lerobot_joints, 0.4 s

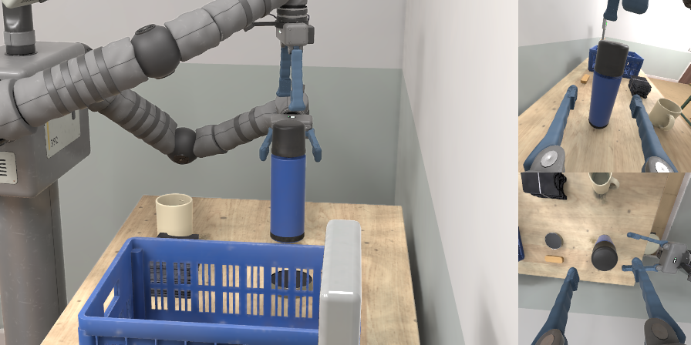R joints 111 -9 -80 37 -138 143 151, 595 63 1221, 0 0 -100, -38 93 0, 108. L joints 36 33 -13 90 -97 92 -85, 584 147 1071, 14 -97 -18, -99 -15 0, 107. Camera 880 -1697 1656, -19 93 -32, 98 20 0
{"right_j1.pos": 111.0, "right_j2.pos": -9.0, "right_j3.pos": -79.6, "right_j4.pos": 37.4, "right_j5.pos": -138.4, "right_j6.pos": 143.0, "right_j7.pos": 151.3, "right_grip.pos": 87, "left_j1.pos": 35.5, "left_j2.pos": 33.0, "left_j3.pos": -13.0, "left_j4.pos": 90.1, "left_j5.pos": -96.9, "left_j6.pos": 91.8, "left_j7.pos": -85.3, "left_grip.pos": 87}

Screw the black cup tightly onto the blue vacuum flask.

{"done": true}
